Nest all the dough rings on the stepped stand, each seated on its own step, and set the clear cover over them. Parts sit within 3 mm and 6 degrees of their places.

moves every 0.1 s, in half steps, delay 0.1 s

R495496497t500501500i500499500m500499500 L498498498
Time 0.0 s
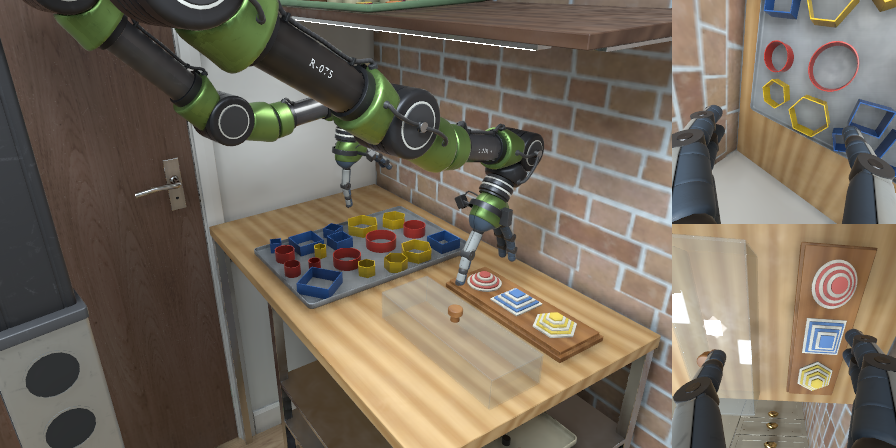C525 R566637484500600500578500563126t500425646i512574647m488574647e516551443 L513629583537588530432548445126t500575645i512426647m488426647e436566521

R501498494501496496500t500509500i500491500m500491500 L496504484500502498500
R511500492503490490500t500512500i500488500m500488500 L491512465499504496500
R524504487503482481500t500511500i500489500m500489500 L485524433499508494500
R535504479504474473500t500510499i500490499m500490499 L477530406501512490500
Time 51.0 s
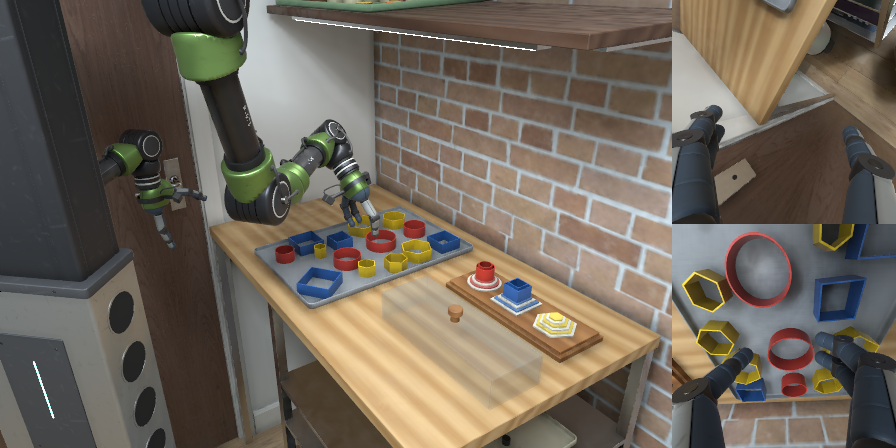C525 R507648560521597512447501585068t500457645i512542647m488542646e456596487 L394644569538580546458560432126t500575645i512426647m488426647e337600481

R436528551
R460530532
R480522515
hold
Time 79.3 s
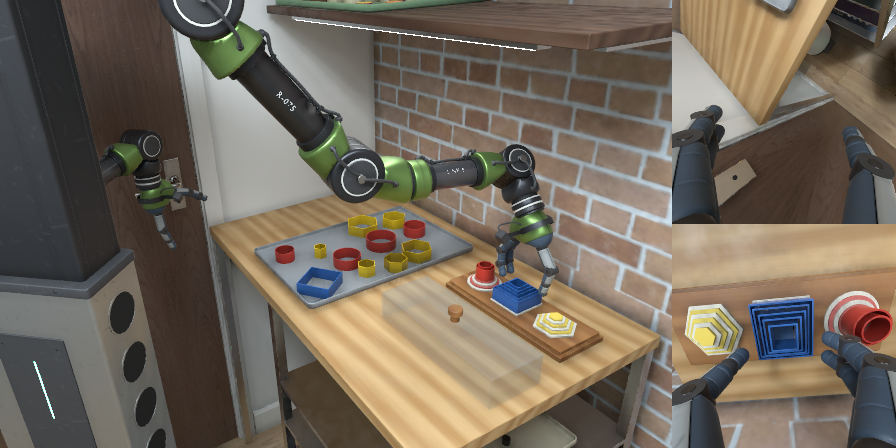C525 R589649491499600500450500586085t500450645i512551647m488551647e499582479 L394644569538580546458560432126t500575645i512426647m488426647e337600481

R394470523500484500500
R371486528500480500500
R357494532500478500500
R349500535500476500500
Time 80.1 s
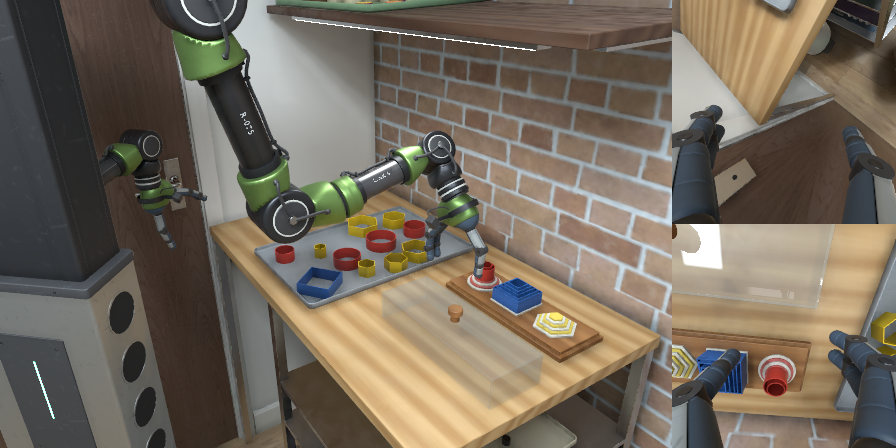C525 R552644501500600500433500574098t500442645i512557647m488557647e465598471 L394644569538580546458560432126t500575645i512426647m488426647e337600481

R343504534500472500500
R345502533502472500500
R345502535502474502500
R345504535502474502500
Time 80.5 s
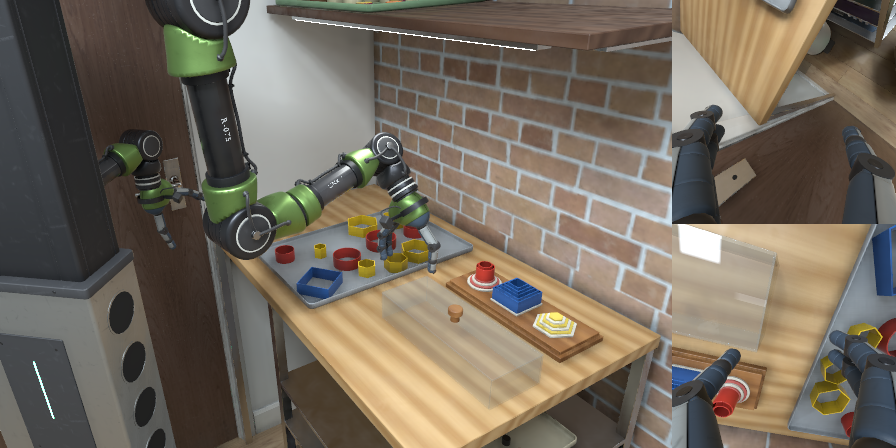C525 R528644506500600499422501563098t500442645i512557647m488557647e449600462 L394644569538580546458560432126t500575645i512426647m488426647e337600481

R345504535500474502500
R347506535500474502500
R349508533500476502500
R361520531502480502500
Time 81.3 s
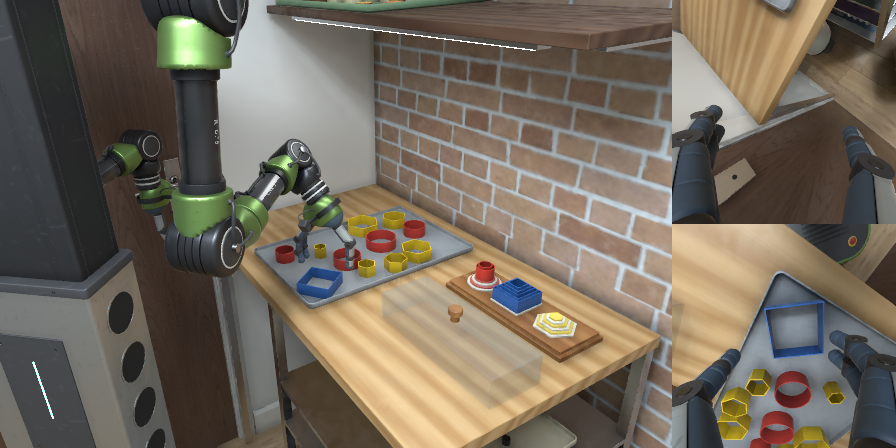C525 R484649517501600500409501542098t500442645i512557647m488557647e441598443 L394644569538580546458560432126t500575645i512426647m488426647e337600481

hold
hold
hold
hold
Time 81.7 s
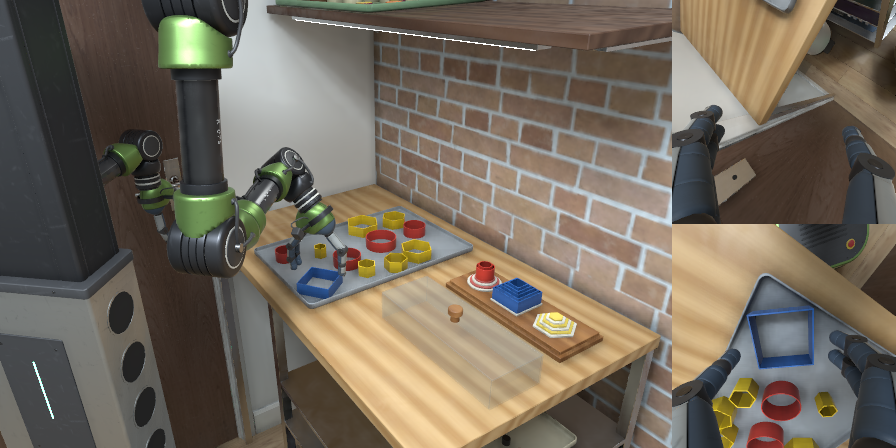C525 R481653518500600500409500541098t500442645i512557647m488557647e441598442 L394644569538580546458560432126t500575645i512426647m488426647e337600481

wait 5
R500500498
hold
hold
R500516498t500506500i500496499m500496499
R502532498
R502542498i500496500m500496500
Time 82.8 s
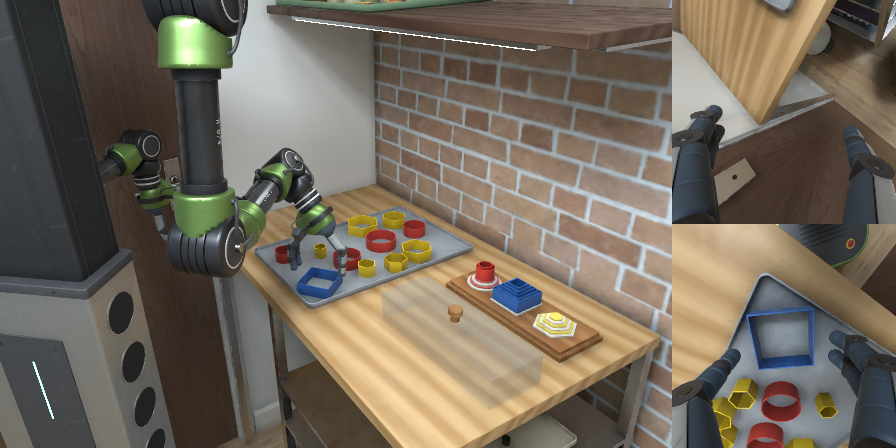C525 R481654518500600500409500541096t500443645i512556647m488556647e441598442 L394644569538580546458560432126t500575645i512426647m488426647e337600481

R502540498t500505500i500494500m500494500
R500528498t500506500i500494500m500494500
hold
Rt500505500i500495500m500495500
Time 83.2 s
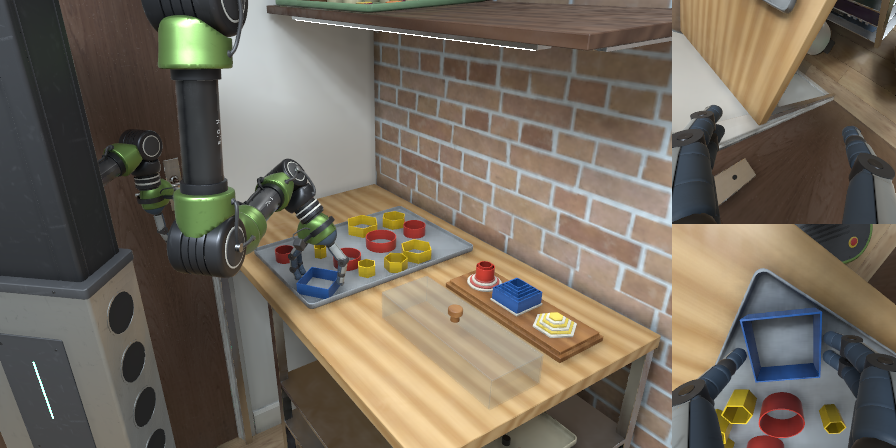C525 R481660518500600499409500541083t500450645i512550646m488550646e441598442 L394644569538580546458560432126t500575645i512426647m488426647e337600481

Rt500505500i500494500m500494500
Rt500501500i500499500m500499500
R500496498t500504500i500497500m500497500
R500474498t500508500i500495500m500495500
R504448497t500511499i500493500m500493500
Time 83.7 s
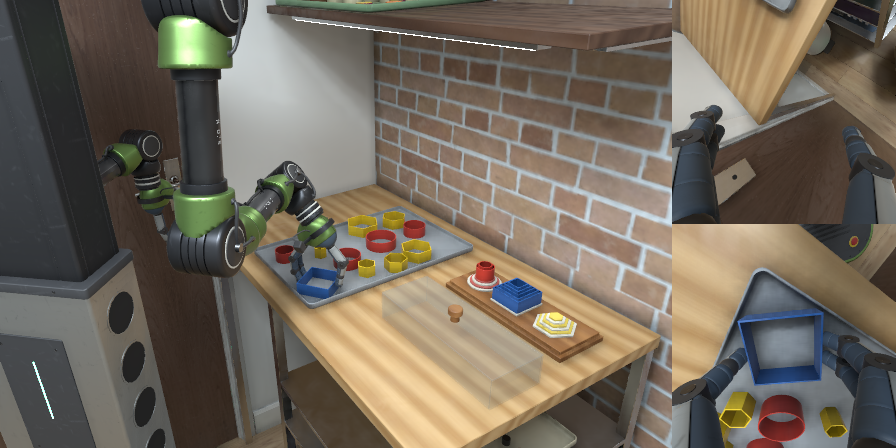C525 R481660518500600500409500541078t500453645i512547646m488547646e441598442 L394644569538580546458560432126t500575645i512426647m488426647e337600481

R523422493500504500500
R548408485500510500500i500491500m500491500
R584420476500516500500t500509500
R611442469500520500500
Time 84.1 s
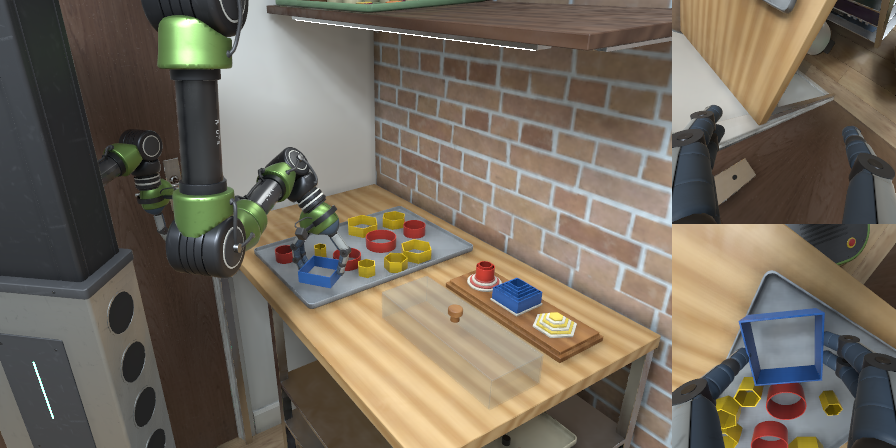C525 R484651517500600500409500542076t500455645i512547646m488547646e441598443 L394644569538580546458560432126t500575645i512426647m488426647e337600481

R630464462500522500500
R640478459500524498500
R643484456500526498500
R643486456500526498500
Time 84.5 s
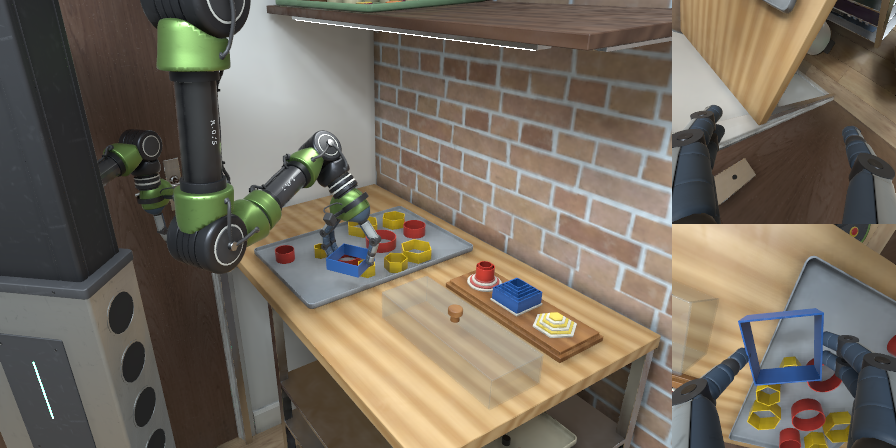C525 R502643512499600500415499552076t500454645i512546646m488547646e440599451 L394644569538580546458560432126t500575645i512426647m488426647e337600481

R644488458500526498500
R644488458500526498500
R644488458498528498500
R644486458498528498500
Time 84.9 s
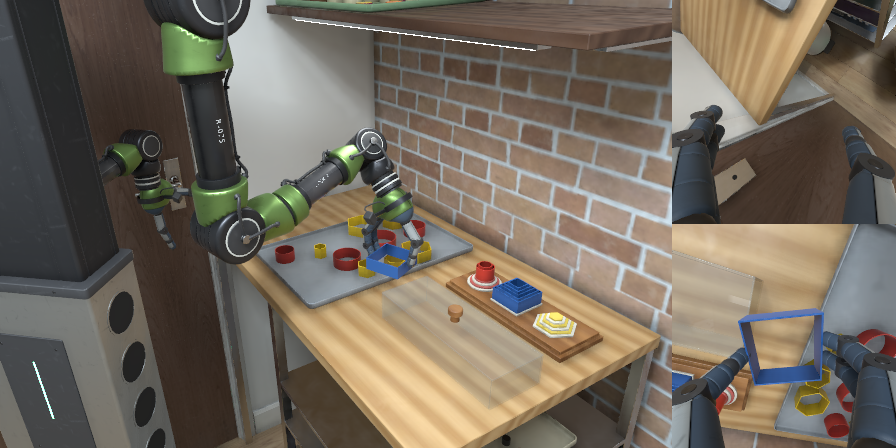C525 R525641506499600501423499564076t500454645i512546646m488547646e447600461 L394644569538580546458560432126t500575645i512426647m488426647e337600481

R644486458498528498500
R644486458500526498500
R644486458500526498500
R644486458500526498500
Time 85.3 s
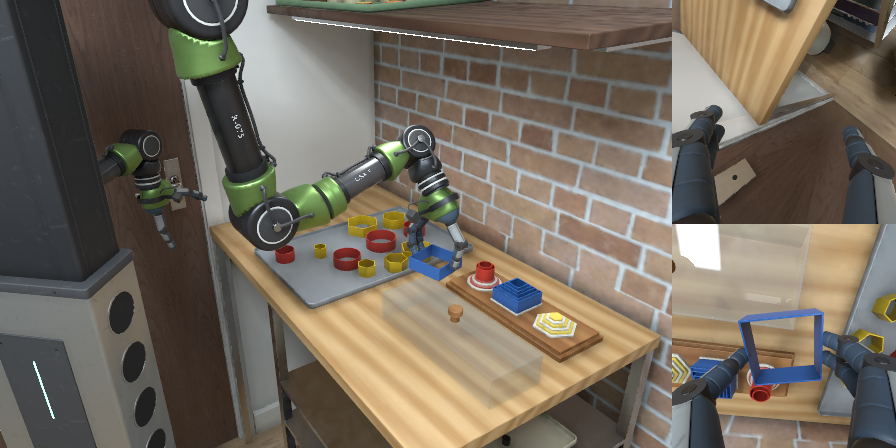C525 R547640500499600500433499574076t500454645i512546646m488547646e463598470 L394644569538580546458560432126t500575645i512426647m488426647e337600481

R642486458500524498500
R638488459500522498500
R626498462500520498500
R608510467500516498500
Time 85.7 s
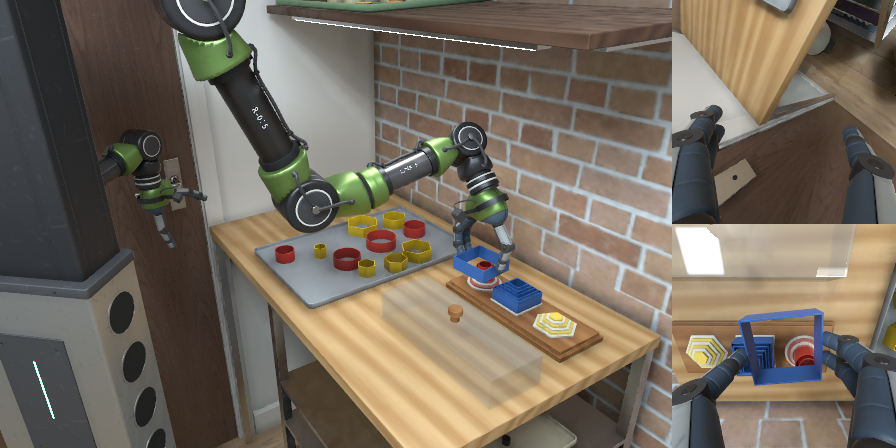C525 R570638494499600500444499583076t500454645i512546646m488547646e481592475 L394644569538580546458560432126t500575645i512426647m488426647e337600481

R576522477500512498500
R546528484500508498500
R519522493
hold
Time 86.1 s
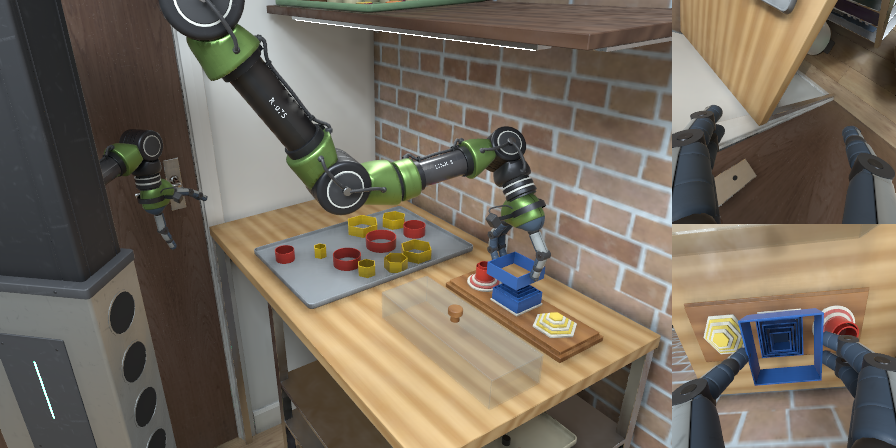C525 R584641490499600500450500587076t500454645i512546646m488547646e494586477 L394644569538580546458560432126t500575645i512426647m488426647e337600481

R500504498
hold
hold
hold
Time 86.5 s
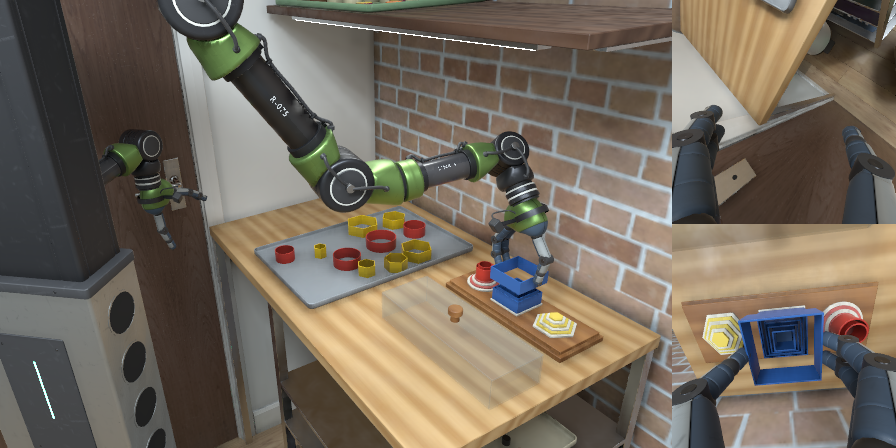C525 R586643489500600500451500587076t500454645i512546646m488547646e495585477 L394644569538580546458560432126t500575645i512426647m488426647e337600481

hold
hold
R496496499
hold
R496496499
R496496499
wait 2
R498510498
R499526496500500502500
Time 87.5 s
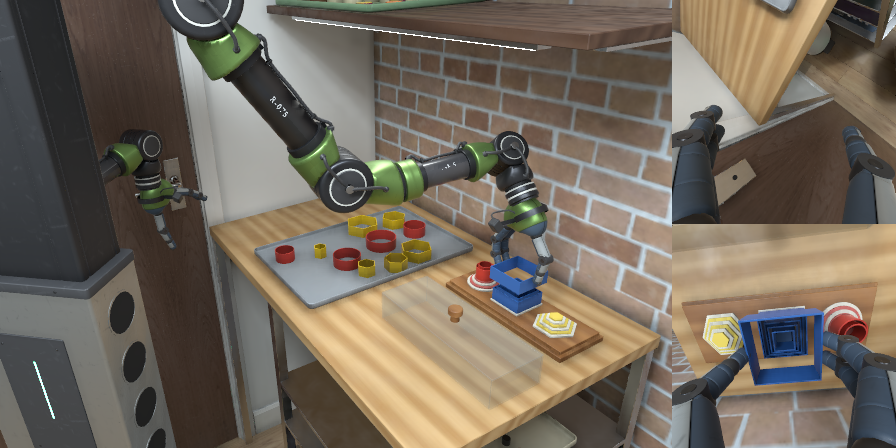C525 R585643489500600500451500587076t500454645i512546646m488547646e495585477 L394644569538580546458560432126t500575645i512426647m488426647e337600481

R499544496
R499554496
R498554498
R498546498
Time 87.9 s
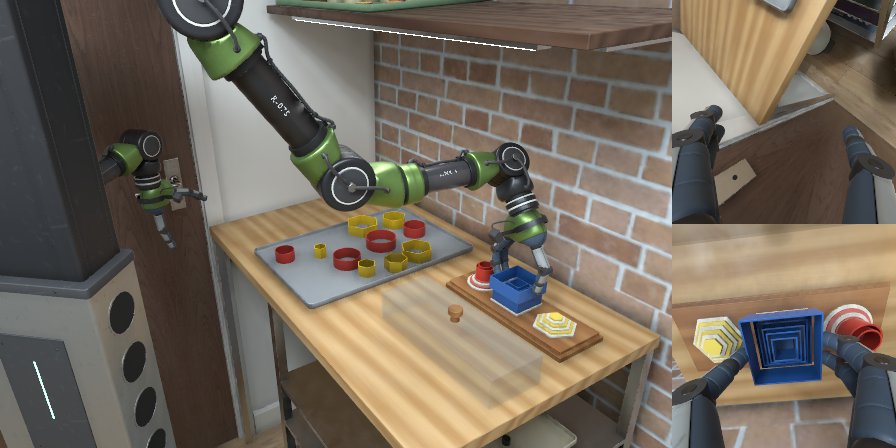C525 R585650489499600500451499587076t500454645i512546646m488547646e496585477 L394644569538580546458560432126t500575645i512426647m488426647e337600481

R498534498
R498524498
R498514498
hold
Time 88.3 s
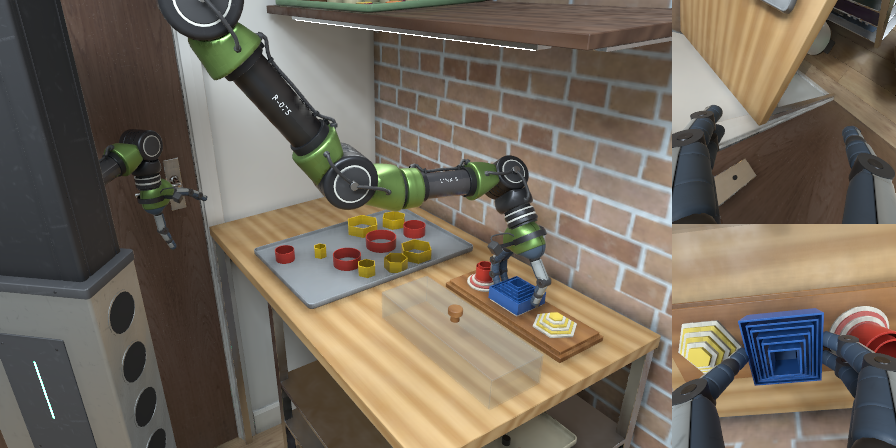C525 R585656489499600500451499587076t500454645i512546646m488547646e497584477 L394644569538580546458560432126t500575645i512426647m488426647e337600481

hold
hold
hold
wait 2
Rt500505500i500496500m500496500
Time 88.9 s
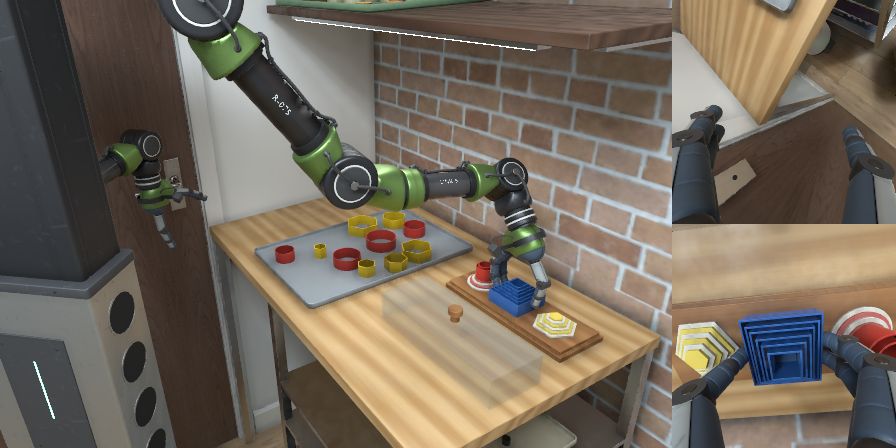C525 R585656489499600500451499587076t500454645i512546646m488547646e497584477 L394644569538580546458560432126t500575645i512426647m488426647e337600481

R498496500t500501500i500500501m500500501
R498494500t500498500i500502500m500502500
R498488500t500497500i500503500m500503500
R498468498t500496500i500503500m500503500
R494448499502498500500t500494500i500505500m500505500
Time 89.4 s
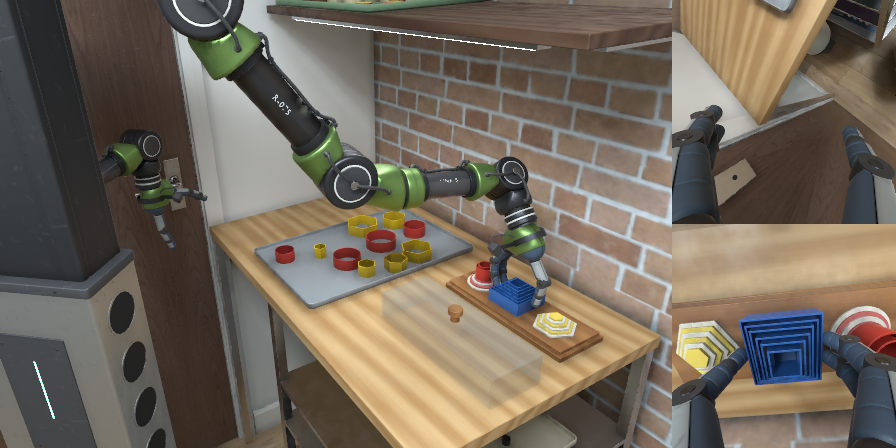C525 R586656489499600500451499587081t500452645i512549647m488549647e497584477 L394644569538580546458560432126t500575645i512426647m488426647e337600481

R479430507502492500500i500503500m500503500
R456426518500488500500t500497500m500501500
R424442535500484500500
R398462550500480500500
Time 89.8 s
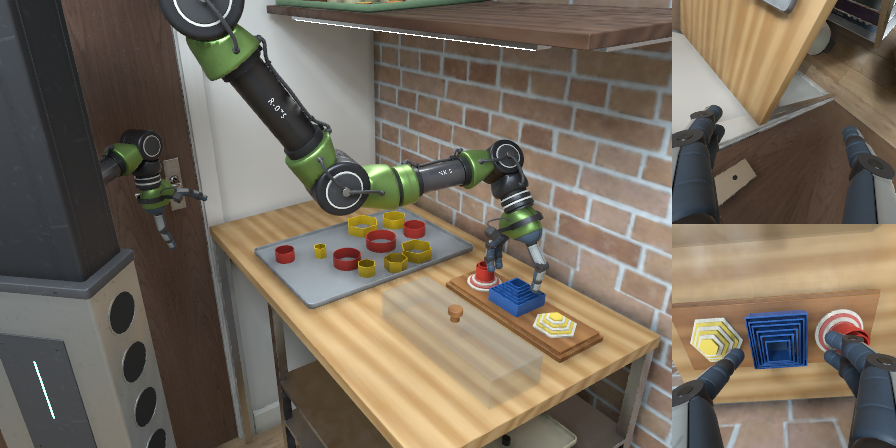C525 R582646491499600500447499585089t500447645i512552647m488552647e493586477 L394644569538580546458560432126t500575645i512426647m488426647e337600481

R379484559500478500500
R370496564500474500500
R366502565500474500500
R366504565500472500500
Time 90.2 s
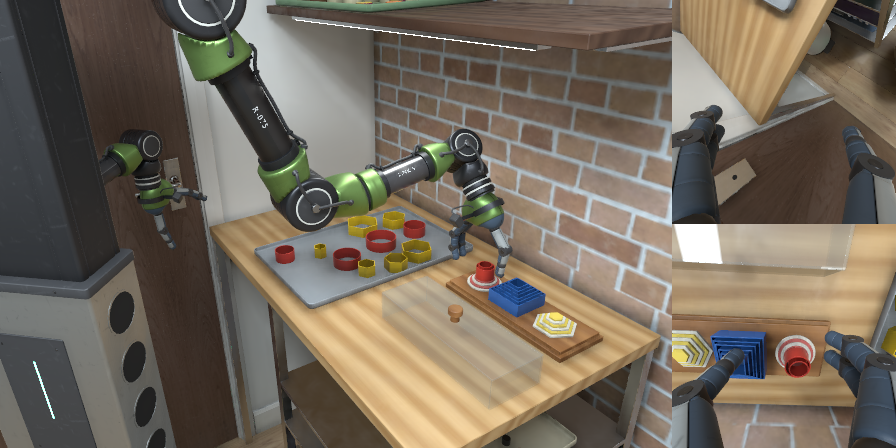C525 R564643500499600500437500578089t500447645i512552647m488552647e478593476 L394644569538580546458560432126t500575645i512426647m488426647e337600481

R366506565500472500500
R366506565500470502500
R364506565500470502500
R364506565500470502500
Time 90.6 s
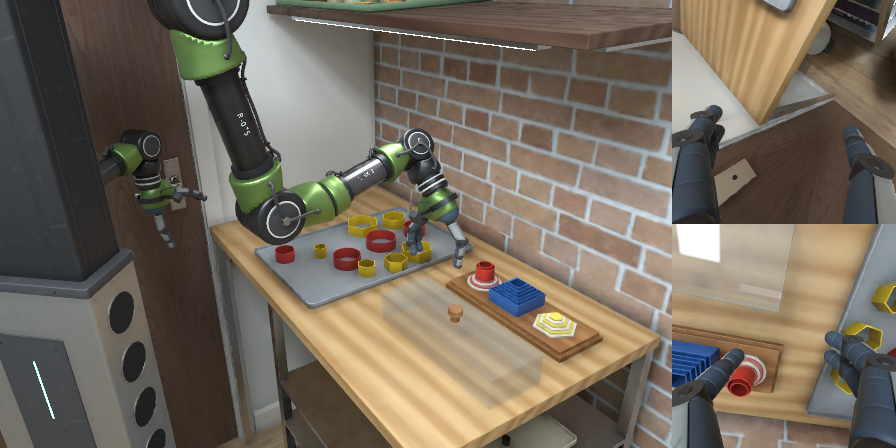C525 R544644511500600499426500567089t500447645i512552647m488552647e463598472 L394644569538580546458560432126t500575645i512426647m488426647e337600481

R364506565502470500500
R366506565502470500500
R366506565502470502500
R366506565500470502500
